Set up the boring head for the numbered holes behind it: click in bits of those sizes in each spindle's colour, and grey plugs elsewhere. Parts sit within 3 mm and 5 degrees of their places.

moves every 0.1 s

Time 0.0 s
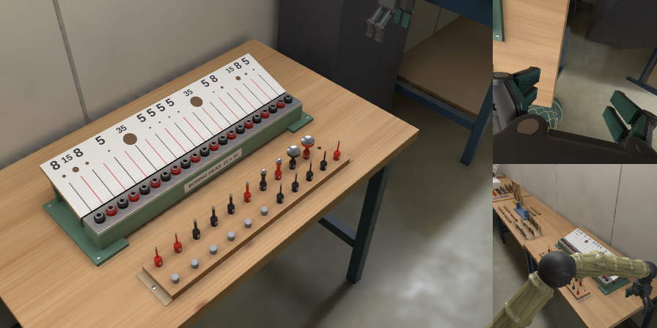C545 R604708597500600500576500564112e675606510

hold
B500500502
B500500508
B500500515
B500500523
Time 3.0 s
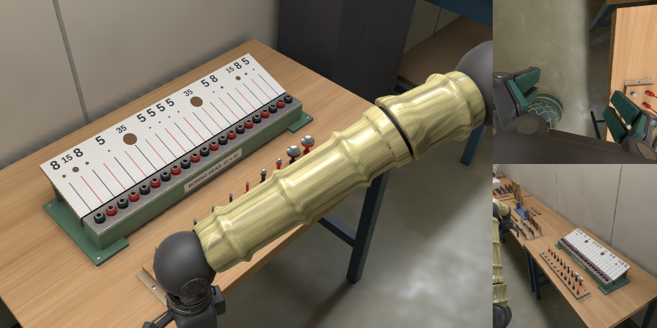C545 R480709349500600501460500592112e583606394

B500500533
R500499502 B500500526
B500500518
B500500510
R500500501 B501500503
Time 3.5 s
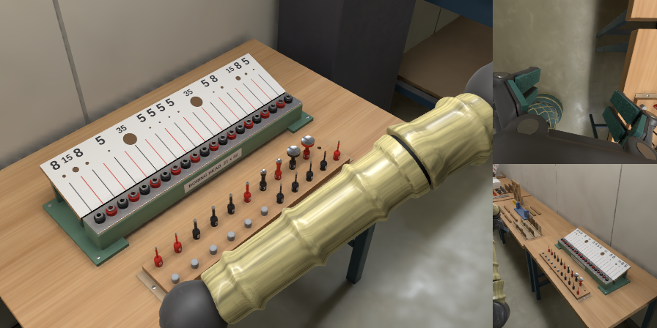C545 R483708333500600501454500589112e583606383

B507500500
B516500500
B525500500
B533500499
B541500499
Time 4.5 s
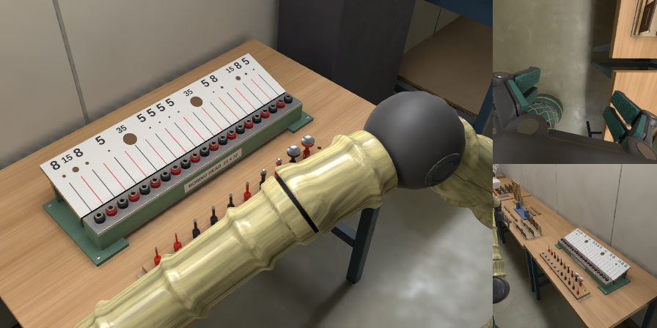C545 R445708315500600500454500589112e548606365

B565500500
B564500500
R500500500 B561500499
B558500499
B553500500
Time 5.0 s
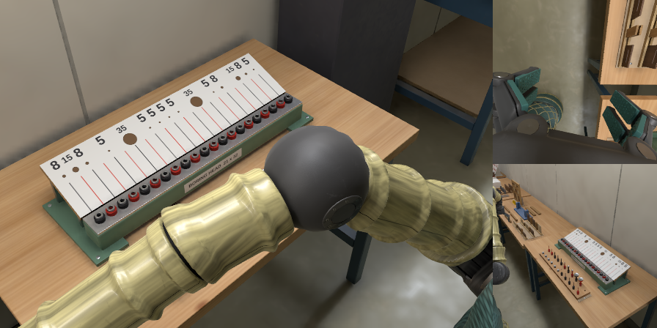C545 R415709300500600500454500589112e518606350

B547500500
B540500500
B532500499
B523500499
B513500500
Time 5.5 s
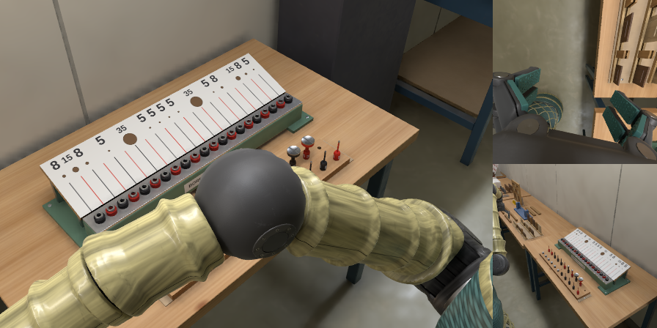C545 R399709292500600500454500589112e500606341

B505500499
B501500494
B499500486
B499500476
R500500502 B500500466
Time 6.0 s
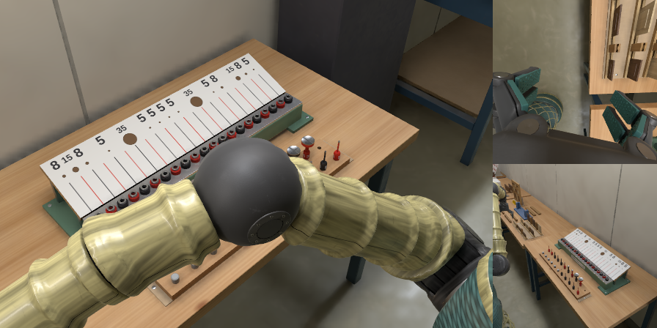C545 R396709304500600501459500591112e499606346

R500499502 B500500457
R500500502 B500500449
B500500442
R500499501 B500500435
R500499501 B500500430
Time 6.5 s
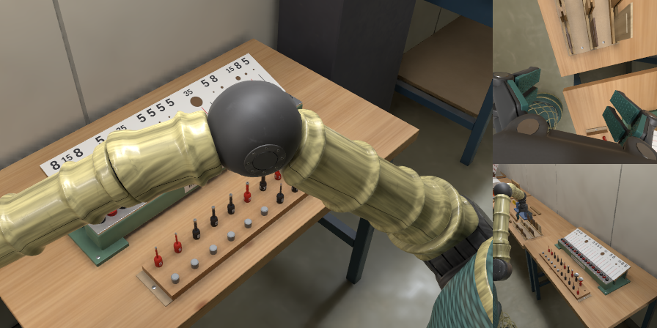C545 R392709354500600500479500598112e501606371

B500500425
B500500422
B500500419
B500500419
R501499500 B500500419
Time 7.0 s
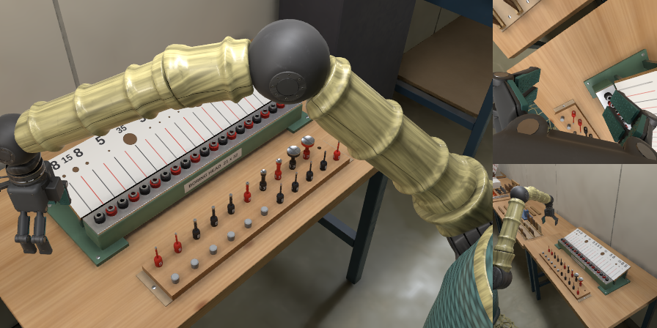C545 R405709422500600500509500600112e514606406

B500500420
B500500422
B500500425
R500500499 B500500430
B500500436
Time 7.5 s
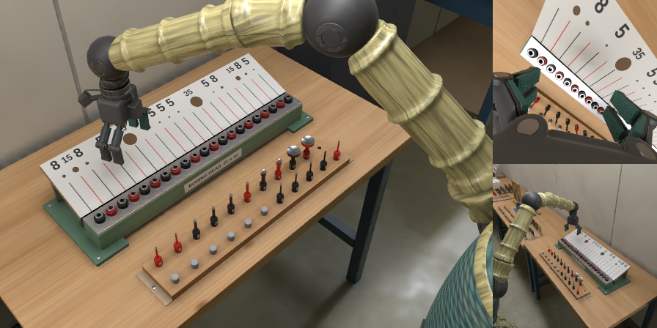C545 R435708480500600500536500593112e535606435

B500500442
B500500449
R499500499 B500500457
B500500465
R499500498 B500500475
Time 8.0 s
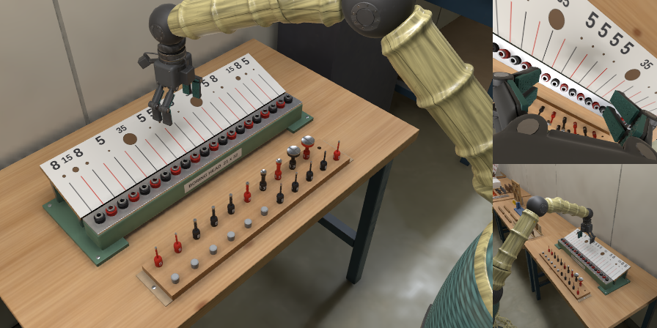C545 R459709509500600500551500586112e553606449

R499499498 B500500484
R498499497
hold
R499500499
hold
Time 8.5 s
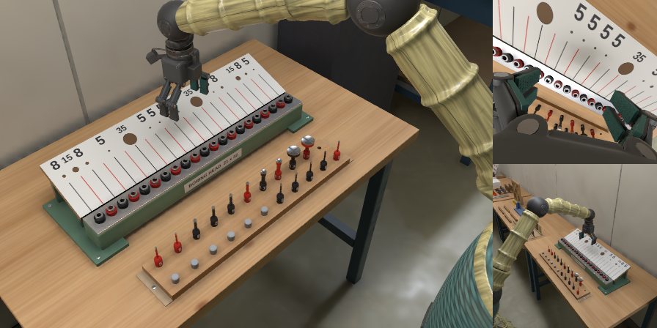C545 R462708512500600500553500585112e555606451

hold
hold
R500501498500499500500
R501505493499497499500
R503509487498494498500e504500507
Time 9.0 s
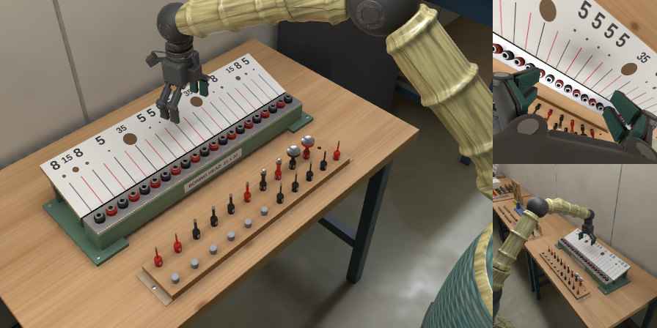C545 R462710510501600499550500586112e555606451

R504513480497491497500e507500511
R506516474496488496500e508501513
R507517467496484496500e509501515
R506516461495481496500e511501518
R507513457495479497500e512501520
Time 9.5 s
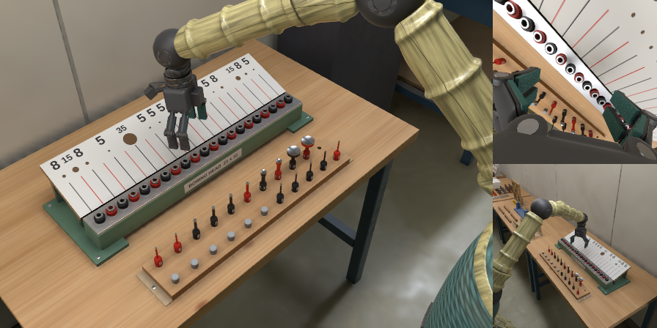C545 R465719493510599493524504597112e560606458

R507510454495477498500e514501521
R506505451496475499500e515502522
R506500450497473500500e515503522
R505494452497473501500e516503522
R505488455498474503500e517503522
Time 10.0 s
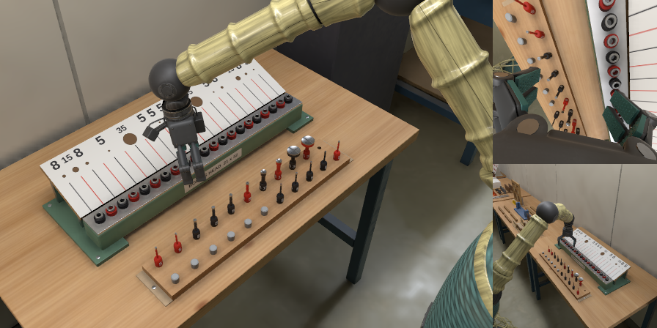C545 R468719467513599494476509597112e567607468

R504484458499475504500e517503521
R504482461499476505500e516503520
R502481466500478506500e515503518
R502481472501482506500e514503515
R502482478501485505500e512503513
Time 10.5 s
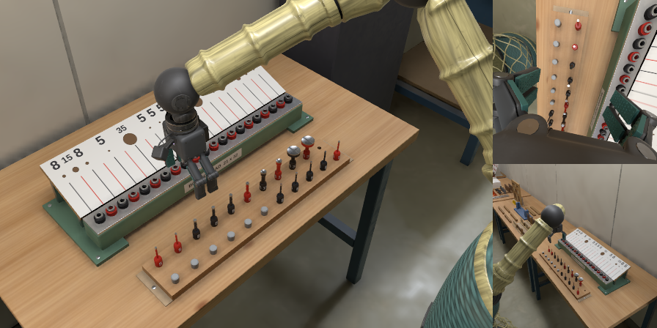C545 R470709449504600499438503579112e576608478

R502484483500488504500e509503510
R501489488500492503500e507502508
R500494493500496502500e504501504
Re501501502
hold
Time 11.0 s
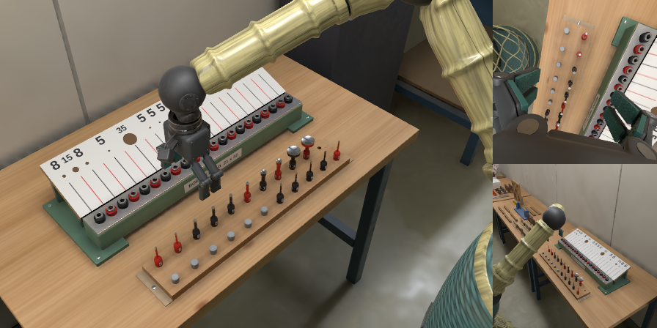C545 R470705444500600500430500572112e579608481

R500500500500500500500
hold
R501498499
R500494500
R500489500
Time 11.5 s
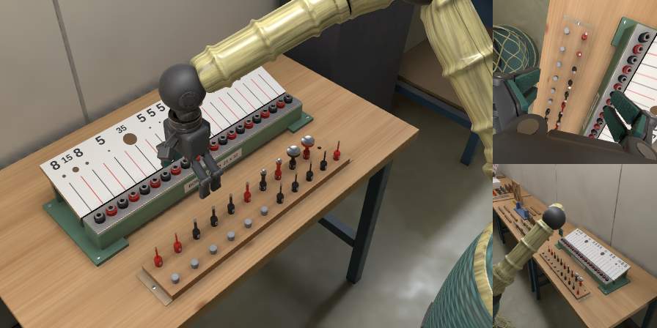C545 R470704444500600500430500572112e579608481

R500490499
hold
R500508500
R500522500
R500537499e489512505
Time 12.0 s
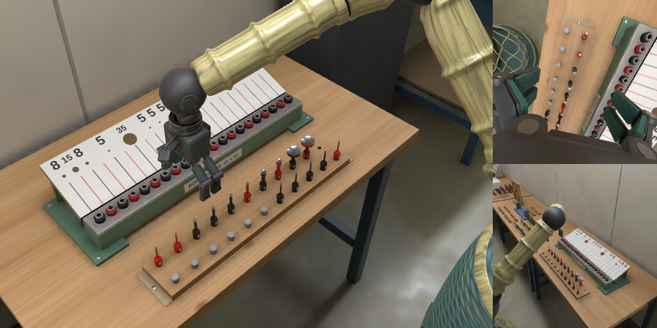C545 R470708444500600500430500572112e579608480

R500546499e486516506
R500551500e484517505
R500550500e483517504
R500548499e483518503
R500546500500500500460e484518502
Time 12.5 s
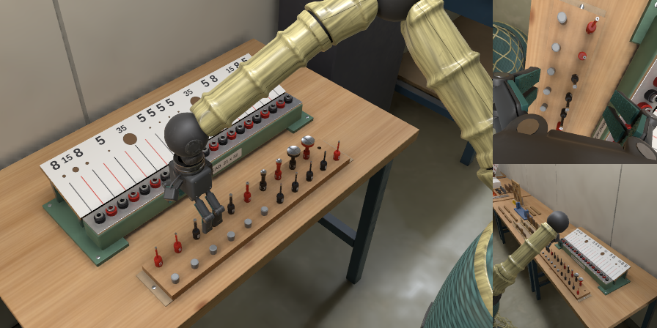C545 R470735444500600500430500572112e570618483

R500539500500500500460e486515501
R500530500500500501460e489512501
R500520499500500501460
R501512499500500500460
R500505500500500500474
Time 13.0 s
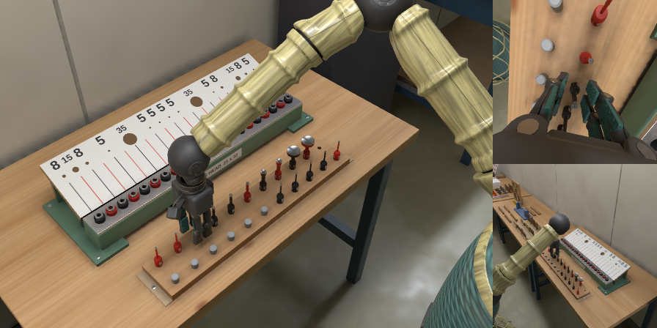C545 R471747444500600500430500572030e564624483

R500501500
hold
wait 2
R501504500
R501508501
R501508501
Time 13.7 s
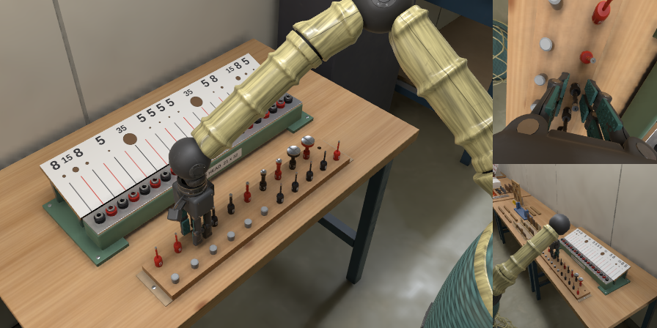C545 R471749444500600500430500572030e564624483

R500505500
hold
hold
R500500500500500500470
hold
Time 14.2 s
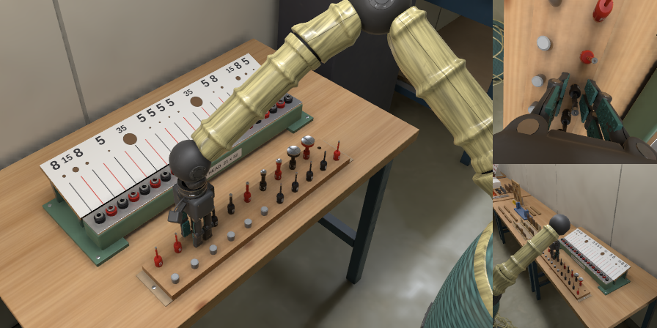C545 R471750444500600500430500572030e563625483

hold
hold
R500498500
R500491500
R500483500
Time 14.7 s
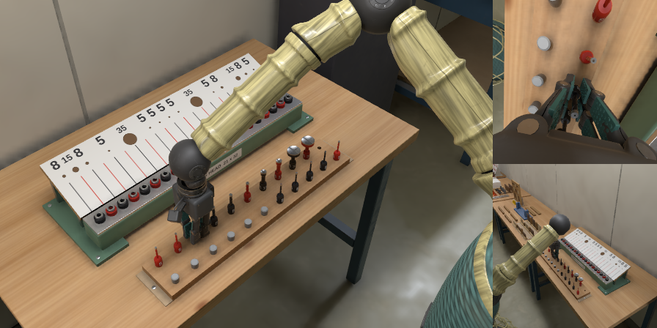C545 R471749444500600500430500572013e564624483

R499473499e510490501
R495465500e510489500
R482463501e501493495
R467466500e490499490
R457471500e480505486
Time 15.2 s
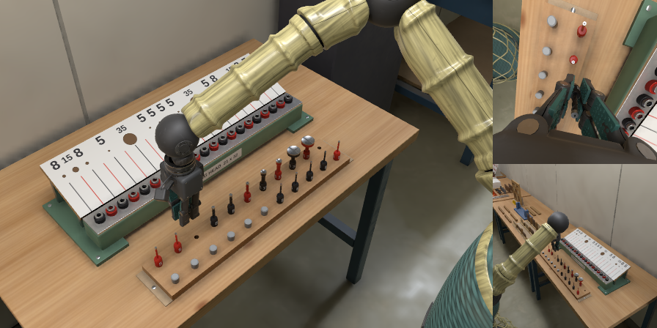C545 R463732445500600500430500572013e565620481

R452475502e475510484
R451478502e472513482
R450481502e470516480
R448485502e467519478
R447489501e465523476
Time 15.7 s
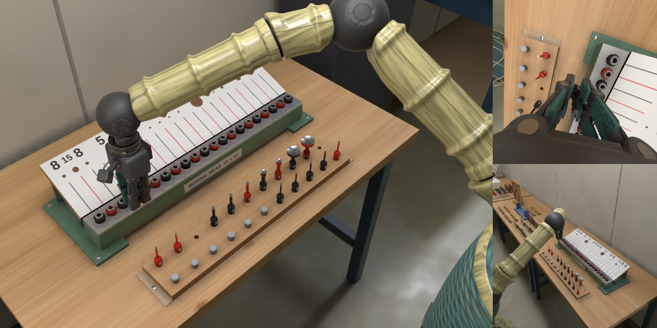C545 R436721446501600499430501572013e549629471

R450495502e465526474
R455502502e467529475
R468511501e475526483
R481517501
R492517501
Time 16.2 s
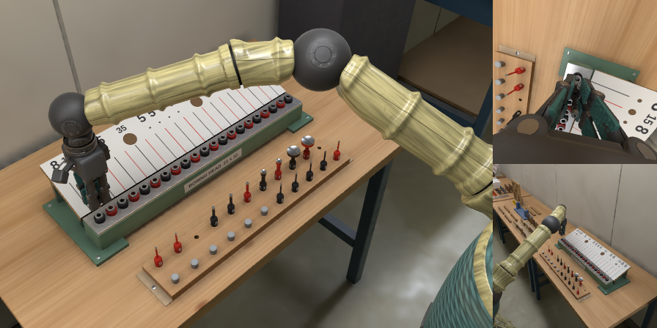C545 R416723446501600499430501572013e534643461

R498513500
R501508499
hold
hold
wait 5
R500500500
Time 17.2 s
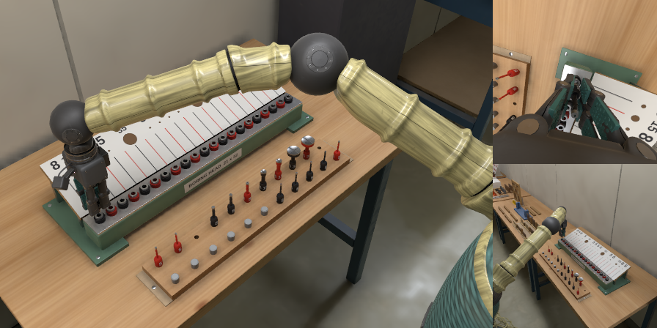C545 R416727446500600500430500572013e533644461

R500502500
R500504501
R499505501
R499503500
R500502499
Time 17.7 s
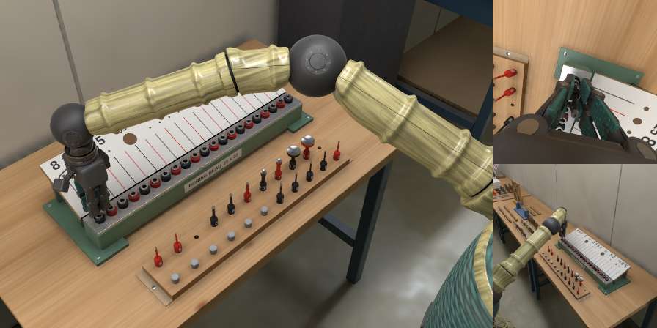C545 R415729447500600500430500572013e533645461

R501502500
R500504500
R500505500
R500507500
R500507501
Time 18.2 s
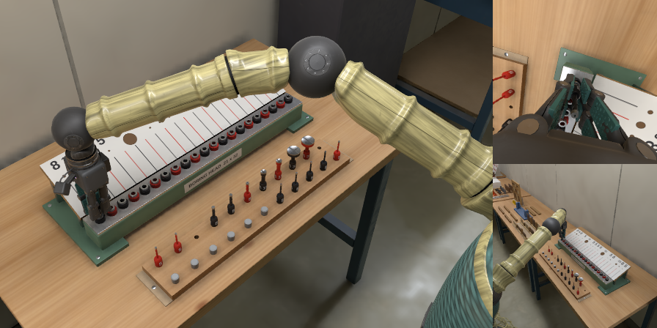C545 R415731446500600499430500572013e532646461

R500506501
R500507502
R500509502
R500510502
R500511502
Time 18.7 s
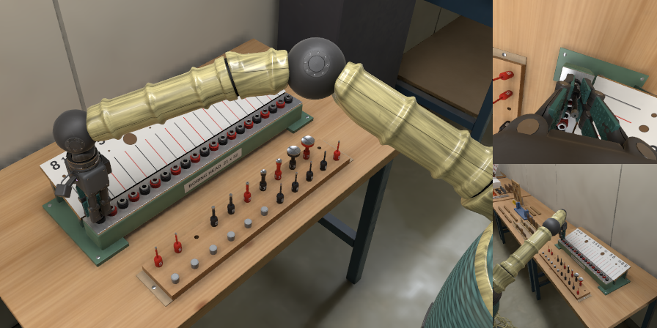C545 R415733446500600499430500572013e532647461

R501511502
R500514502
R500516502
R500519502
R500521502
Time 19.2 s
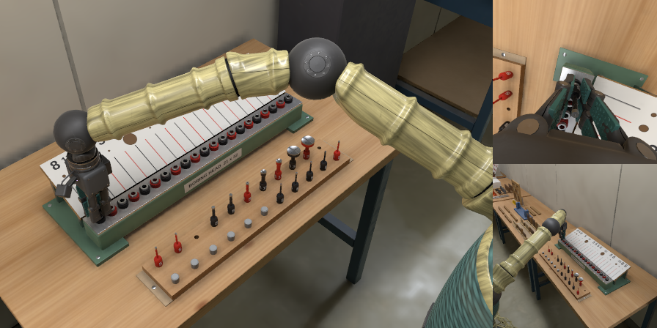C545 R415733446499600499430500572013e532647461

R499502501500500500500
R499502502500500499500
R500502502
hold
hold
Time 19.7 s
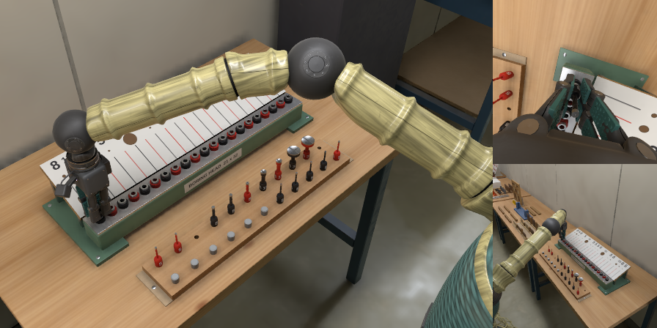C545 R415733446500600499430501572013e532647461

hold
R501500502
R501499502
hold
hold
R500499500500500500500
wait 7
R500500500500500500517
hold
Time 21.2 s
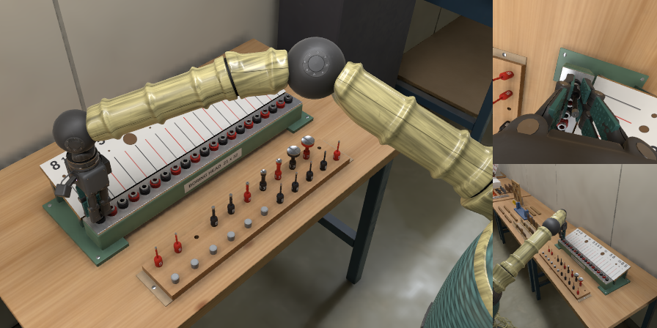C545 R415733446500600499430501572017e532646461

hold
hold
R500498499
R501490500501500500500
R501480501
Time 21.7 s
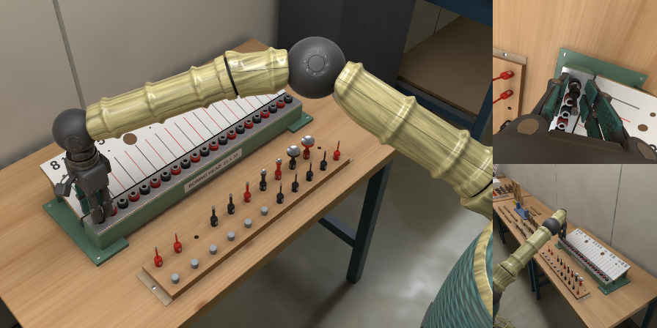C545 R415731447500600499430500572030e532645460

R501467501
R501459501
R506460503
R515466506e515480509
R529475512e527475521
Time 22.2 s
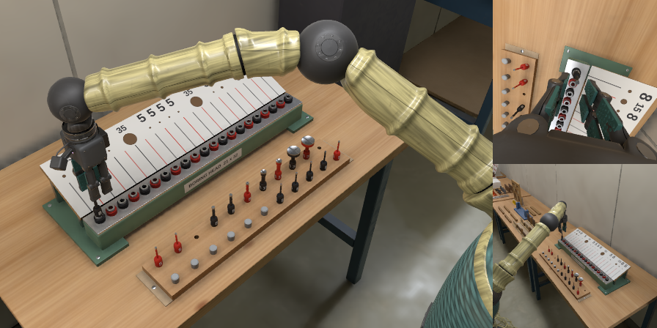C545 R418712448500600500430500572030e537636461

R541482519e537470528
R549487522e542471532
R550492522e544475532
R550497522e543479530
R550500522e543483529
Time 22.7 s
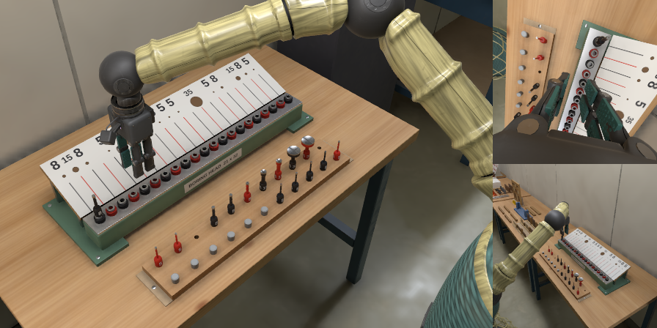C545 R443706459499600500430499571030e560621477

R551502522e544486528
R551504522e544488526
R550505522e543490524
R550506522e544493524
R550507522e544496523
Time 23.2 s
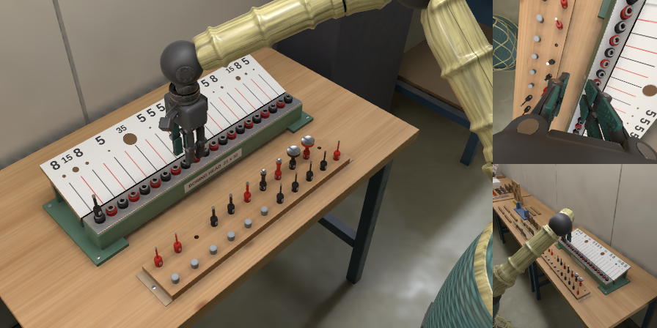C545 R470708471499600500430499572030e584614490

R550509522e544498522
R549510522e544499520
R549512521e544501519
R548513521e543504519
R548515521e543506518
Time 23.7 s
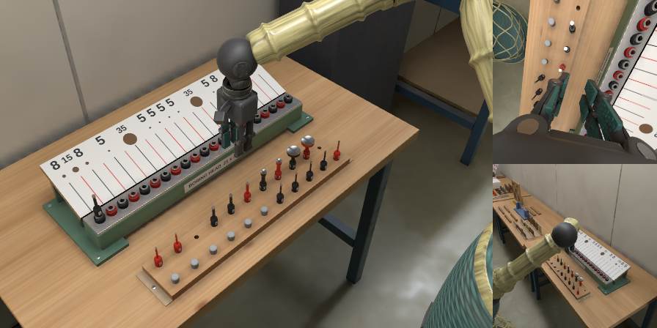C545 R497714482499600500430500572030e609614502

R547518521e542509517
R545521520e540511516
R539526517e533513514
R531531513e523514512
R518538508e505514510
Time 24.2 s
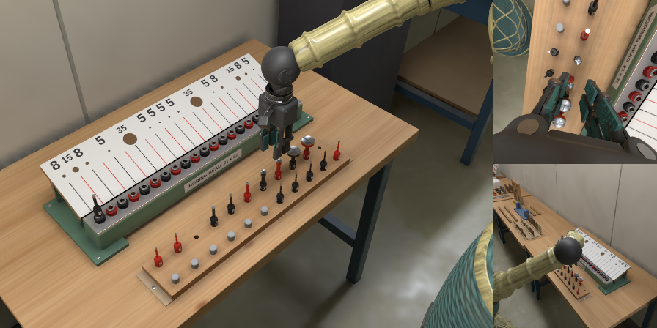C545 R519727492499600499430500572030e629621510

R507541503e491513508
R501540500e485512506
R500534499e485511505
R500523499e490507503
R500514499e494505502
